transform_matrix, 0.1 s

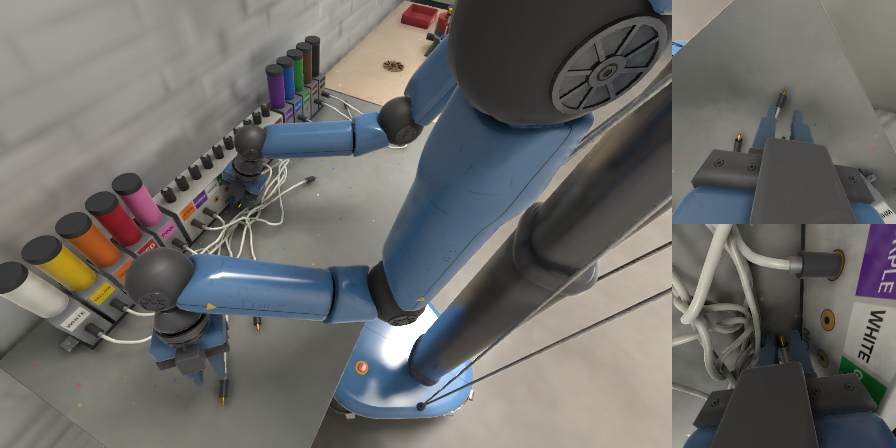R 559 83 859, 30 11 -95, 93 18 31, 21. L 311 443 940, -18 20 -96, 70 72 2, 24. Base. Camera 99 460 1507, 25 -55 -80, -88 -47 5
right matrix: -0.203 0.934 0.295 0.559 0.978 0.178 0.110 0.083 0.050 0.311 -0.949 0.859; gripper: 0.021
left matrix: -0.693 0.697 -0.182 0.311 0.667 0.717 0.203 0.443 0.272 0.019 -0.962 0.940; gripper: 0.024
base: 0.000 0.000 0.000

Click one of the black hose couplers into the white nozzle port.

right matrix: -0.168 0.943 0.288 0.558 0.984 0.144 0.104 0.069 0.057 0.301 -0.952 0.858
left matrix: -0.682 0.709 -0.179 0.310 0.679 0.705 0.206 0.442 0.272 0.019 -0.962 0.933
